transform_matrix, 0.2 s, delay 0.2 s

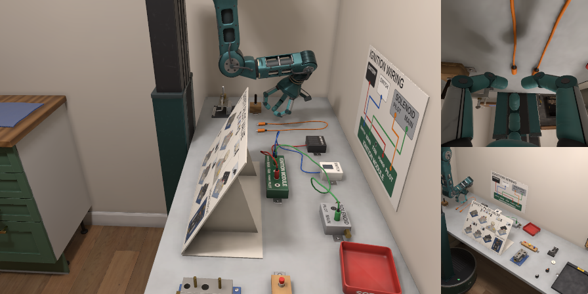R 245 69 909, -56 -10 -82, -26 -92 29, 26, tips 0 -21 136, 19 11 137, -18 11 136. Base. Camera 161 -1221 1490, -8 86 -50, 100 8 -3
matrix: 0.782 -0.265 -0.564 0.245 -0.380 -0.920 -0.096 0.069 -0.493 0.290 -0.820 0.909; gripper: 0.026; thumb: 0.000 -0.021 0.136; index: 0.019 0.011 0.137; middle: -0.018 0.011 0.136
base: 0.000 0.000 0.000

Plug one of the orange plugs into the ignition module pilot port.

matrix: 0.783 -0.255 -0.567 0.213 -0.370 -0.924 -0.095 0.065 -0.500 0.284 -0.818 0.867; thumb: 0.000 -0.022 0.136; index: 0.019 0.010 0.137
